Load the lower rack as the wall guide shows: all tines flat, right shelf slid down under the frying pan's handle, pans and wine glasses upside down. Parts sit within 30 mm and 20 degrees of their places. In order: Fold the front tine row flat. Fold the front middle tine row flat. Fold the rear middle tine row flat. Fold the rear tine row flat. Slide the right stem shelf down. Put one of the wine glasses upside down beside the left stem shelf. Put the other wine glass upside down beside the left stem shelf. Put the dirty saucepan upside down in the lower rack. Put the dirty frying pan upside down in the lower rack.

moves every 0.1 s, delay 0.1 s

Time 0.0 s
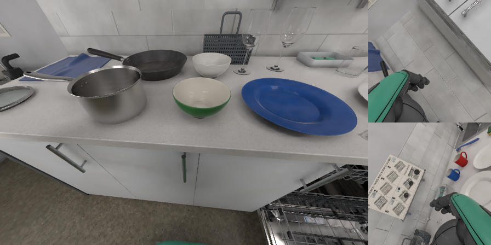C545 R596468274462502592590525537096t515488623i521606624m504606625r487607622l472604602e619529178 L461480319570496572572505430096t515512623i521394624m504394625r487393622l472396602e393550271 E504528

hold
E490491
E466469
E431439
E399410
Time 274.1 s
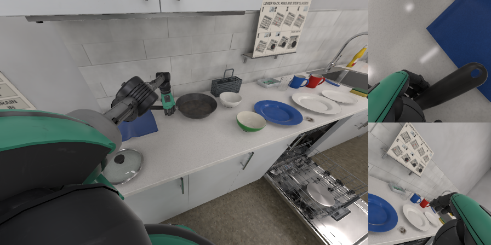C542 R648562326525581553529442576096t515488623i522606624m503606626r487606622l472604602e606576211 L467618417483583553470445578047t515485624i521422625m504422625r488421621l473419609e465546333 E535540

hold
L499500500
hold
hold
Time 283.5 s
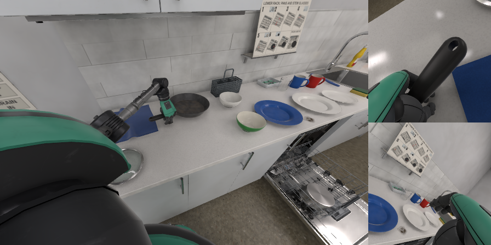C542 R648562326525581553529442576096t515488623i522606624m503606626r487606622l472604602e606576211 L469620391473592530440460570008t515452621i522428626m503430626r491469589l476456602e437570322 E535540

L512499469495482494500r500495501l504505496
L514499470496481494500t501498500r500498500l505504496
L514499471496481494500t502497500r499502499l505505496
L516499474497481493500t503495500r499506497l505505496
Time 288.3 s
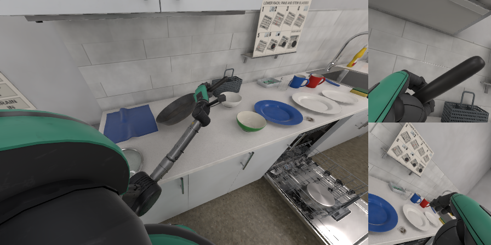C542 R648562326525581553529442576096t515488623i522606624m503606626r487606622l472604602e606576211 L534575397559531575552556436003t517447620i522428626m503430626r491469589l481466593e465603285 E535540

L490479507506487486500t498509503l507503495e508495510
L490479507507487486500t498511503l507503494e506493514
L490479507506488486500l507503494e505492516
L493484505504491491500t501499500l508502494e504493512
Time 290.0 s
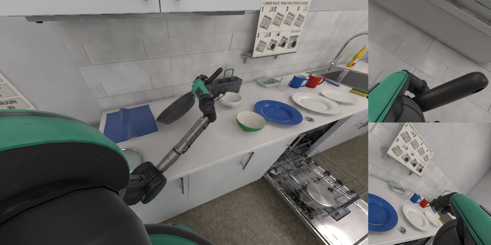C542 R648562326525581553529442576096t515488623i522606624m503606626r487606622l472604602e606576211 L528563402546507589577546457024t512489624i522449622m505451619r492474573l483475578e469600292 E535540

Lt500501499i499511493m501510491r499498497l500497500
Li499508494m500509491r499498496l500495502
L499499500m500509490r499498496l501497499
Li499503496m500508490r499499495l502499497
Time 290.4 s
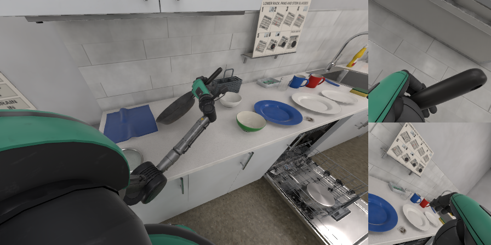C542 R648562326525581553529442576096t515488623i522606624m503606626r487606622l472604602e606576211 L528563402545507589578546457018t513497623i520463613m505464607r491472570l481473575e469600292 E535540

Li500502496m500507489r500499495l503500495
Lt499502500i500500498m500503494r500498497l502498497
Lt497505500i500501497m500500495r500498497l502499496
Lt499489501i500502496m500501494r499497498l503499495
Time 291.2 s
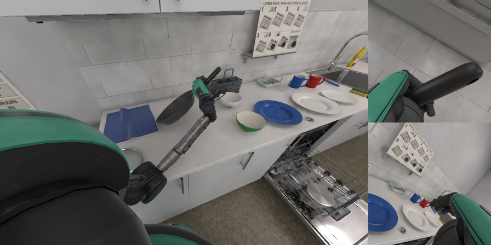C542 R648562326525581553529442576096t515488623i522606624m503606626r487606622l472604602e606576211 L528563402545507589578546457002t511488624i519469603m505473587r491468563l482471566e469600292 E535540

Li500501496m500499496r499497499
hold
hold
Lt493501499i500499497m500497498r500497498l500498498
Lt495493499i500500496m500498496
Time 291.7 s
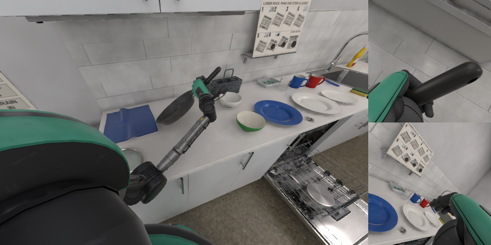C542 R648562326525581553529442576096t515488623i522606624m503606626r487606622l472604602e606576211 L528563402545507589577547457001t511487624i519470598m505472581r491468563l482470563e469600292 E535540

Lt497493500i500501496m500499496l500498499
Lt502495500i500501495m500499495r499497498
Lt502500501m500498496
Li500500496m500498497r498497498l500499499
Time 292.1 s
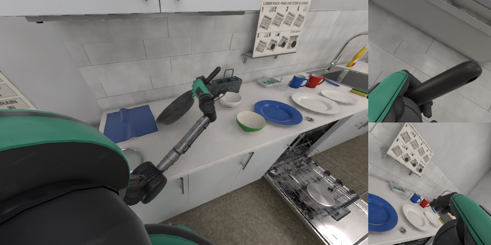C542 R648562326525581553529442576096t515488623i522606624m503606626r487606622l472604602e606576211 L528563402545507589577547457000t507482623i519471591m505470576r491467563l480468562e469600292 E535540

L499500500t501500500i500500496m500498497
hold
hold
hold
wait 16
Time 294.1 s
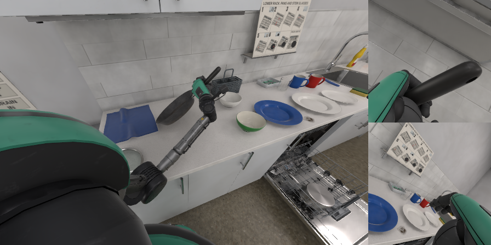C542 R648562326525581553529442576096t515488623i522606624m503606626r487606622l472604602e606576211 L528563402545507589577546457000t509482624i519471587m505467572r490467562l479467562e469600292 E535540

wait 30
Lt494501499i500499496m500498497r501497497
Lt496493499l500499499
Li500499496m500498497r502497497
Lt501495500i500499496m501497497l500499499
Lt502501501i500499496l500499499
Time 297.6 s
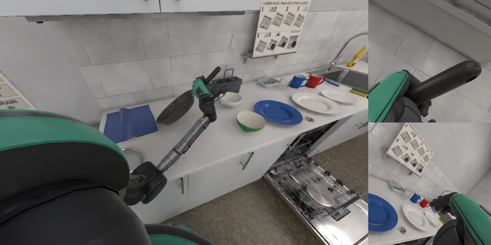C542 R648562326525581553529442576096t515488623i522606624m503606626r487606622l472604602e606576211 L528563402545507589577547457000t504478623i519470582m505466570r491466562l479466561e469600292 E535540

Li500499496m501498497r499498497l499499499
Li500499496m500498496r498498497
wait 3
Li500498497m499497497r500497498
Lt499499500r500497499l500499499
Lt498498500i500498497r500496499
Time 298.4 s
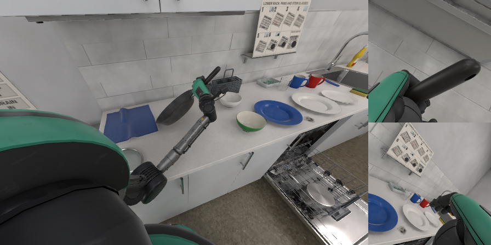C542 R648562326525581553529442576096t515488623i522606624m503606626r487606622l472604602e606576211 L528563402545508589577547457000t506479624i519467575m506464568r490466561l478465561e469600292 E535540

Lt498497500i500498497m500498496l499499499
Lt498498500i501498497m500498495
Li501498497m501499494r499497497
hold
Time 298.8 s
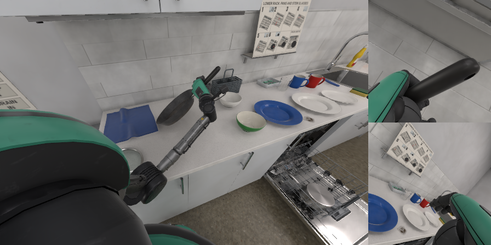C542 R648562326525581553529442576096t515488623i522606624m503606626r487606622l472604602e606576211 L528563402545508589577547457000t504476624i519465571m505463568r491465562l477464560e469600292 E535540

Li500498497m500497497
Lt499499500r500498497
Lr500498496
Lt498497499m500498496
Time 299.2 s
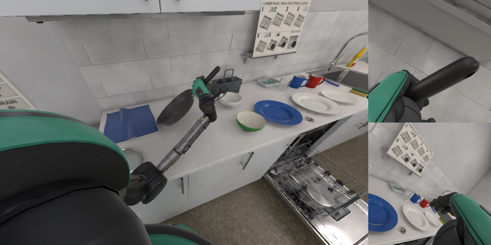C542 R648562326525581553529442576096t515488623i522606624m503606626r487606622l472604602e606576211 L528563402544509589577547457000t503476624i520464570m505463568r490465561l476464560e470600292 E535540

Lm500498495
Lt498497500r500497497
Lt499499500m499499494
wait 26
L491488504499501490500e495497508
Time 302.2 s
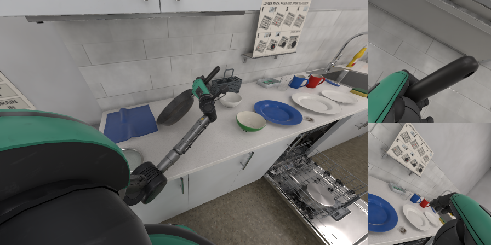C542 R648562326525581553529442576096t515488623i522606624m503606626r487606622l472604602e606576211 L528563402544509589577548457000t501473623i520463570m505463567r491465560l476464560e470600292 E535540

L482476508496500483500e491494516
L476468510495500479500m501497498r500497499e489491522
L476469510495499478500r499497499e491490521
L476471509495499478500m501497498e498491515
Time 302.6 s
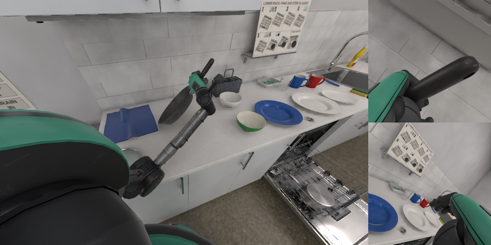C542 R648562326525581553529442576096t515488623i522606624m503606626r487606622l472604602e606576211 L522555404545506589584533456000t501473623i520463569m505463567r491465560l476464561e467598297 E535540

L476472509494499478500e506492509
L475476509493499479500m501498497r500497498e507493508
L473477508494499479500m500498496e503492511
L472481508494498479500m500498495r501497497e500492512
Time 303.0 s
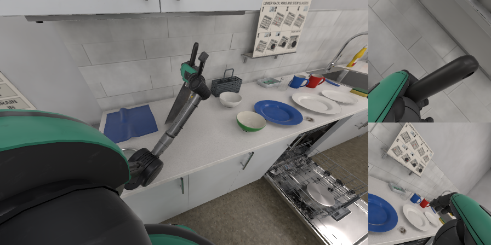C542 R648562326525581553529442576096t515488623i522606624m503606626r487606622l472604602e606576211 L512544408544500590589507456000t500474623i520463569m506462567r490464561l476463561e466594302 E535540

L471484509494498478500e503492509
L471489509493498478500e507494505
L472493508493499478500e509496503
L472498507494499478500m499497497r499497498e508498501
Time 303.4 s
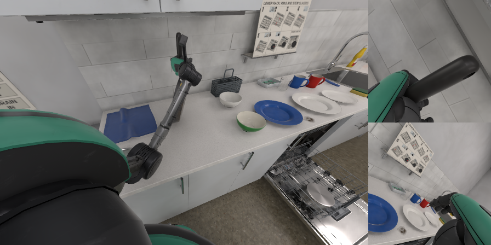C542 R648562326525581553529442576096t515488623i522606624m503606626r487606622l472604602e606576211 L500538412542495591589481458000t500474623i520463569m506463567r491464560l477463561e466592306 E535540

L471502507494498477500r498497498e508498500
L471507508493498477500e507499499
L471511508493498476500e501500500
L471516508494498476500e498502499
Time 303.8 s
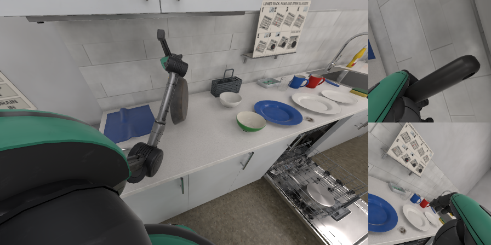C542 R648562326525581553529442576096t515488623i522606624m503606626r487606622l472604602e606576211 L488537415539491592581456461000t500474623i520463569m505462567r490464560l477463561e467591307 E535540

L471520507494498477500m500498496r500497497e493504498
L470520506495498478500m500498497r501498499e494504496
L468520505495498479500t499498500i500499499m501497497r501497498e497504495
L469522504495498480500r501497498e501504494
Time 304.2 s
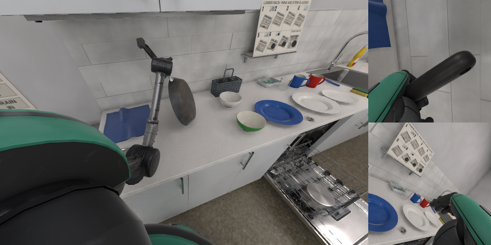C542 R648562326525581553529442576096t515488623i522606624m503606626r487606622l472604602e606576211 L476544418534487593565432467000t500473623i520462568m505462566r490464559l476463561e463592305 E535540

L471523503495498480500t499499500i500499498m501498496r501497498e502504494
L474524503495498479500i500499498e502503495
L475522502495499478500t501500500m500498495
L477516500493499477500r500497498
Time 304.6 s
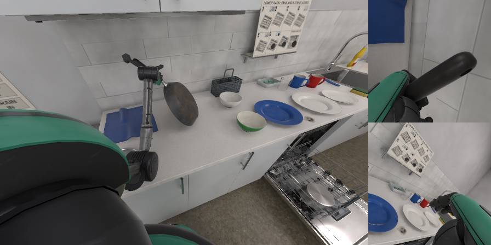C542 R648562326525581553529442576096t515488623i522606624m503606626r487606622l472604602e606576211 L464554420528484594546416472000t499472623i520462567m506461566r491464560l476463561e463595302 E535540

L479504497493499477500
L483482492494499477500m500498499r499499499
L487468488494499478500m499497498r498497498
L494471490495500484500e505487516
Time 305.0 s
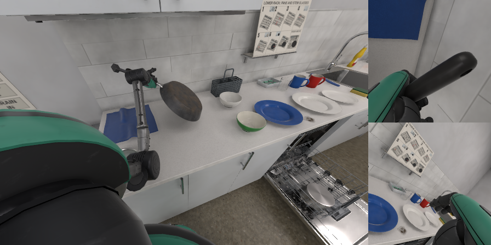C542 R648562326525581553529442576096t515488623i522606624m503606626r487606622l472604602e606576210 L455557419523483596522405477000t500473623i520462567m506462566r491464560l477463561e465594303 E535540

Le501493509
Lm500498497r500497498
Lm501498496r501497498
L499498500498500495500r502497498
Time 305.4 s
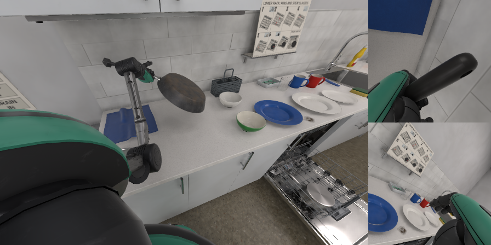C542 R648562326525581553529442576096t515488623i522606624m503606626r487606622l472604602e606576211 L453550417521483596512403480000t500473623i520462567m505461566r489464560l476463561e465591306 E535540

L499498499497500493500 B501500499
B504497496
L501498499 B509493491
B514488486
